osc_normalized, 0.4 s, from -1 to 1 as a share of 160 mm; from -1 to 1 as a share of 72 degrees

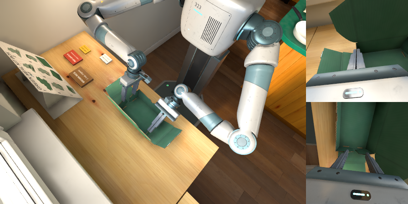R 508 -113 95, 23 0 -97, 97 -1 23, 69. L 557 107 73, 79 -3 -61, -4 -100 0, 2. Base. Camera 832 271 983, -39 -26 -88, -68 73 9

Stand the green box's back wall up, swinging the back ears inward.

[0.015, 0.005, -0.050, 0.000, 0.148, 0.010, -0.09, -0.036, -0.004, -0.020, -0.006, -0.060, -0.004, 1.00, 0.000, 0.000, 0.000]
